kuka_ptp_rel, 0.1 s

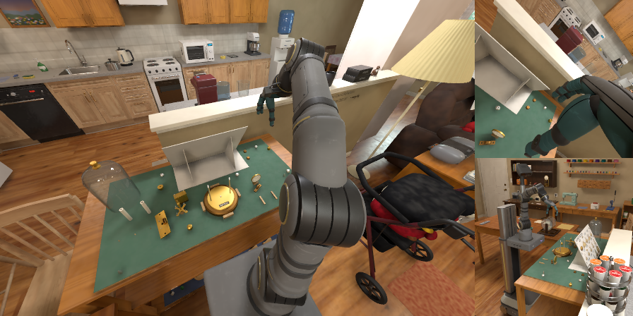R joints 26 -2 -3 76 17 73 -28, 439 -143 446, 0 1 -100, 100 -2 0, 77, tips 13 -6 104, 18 83 105, 3 85 105. Torso joints 582. Base. Camera 16 128 710, 68 -27 -68, -37 -93 0

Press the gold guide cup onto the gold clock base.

PTP_REL {A1 -2.34, A2 1.95, A3 1.92, A4 -1.92, A5 -4.24, A6 0.44, A7 9.96}
GRIP(56.4)
SET_thumb({thumb_x 0.1, thumb_y 4.8, thumb_z -0.3})
SET_index({index_x -0.1, index_y -3.3, index_z -0.2})
SET_middle({middle_x 0.0, middle_y -4.0, middle_z 0.0})
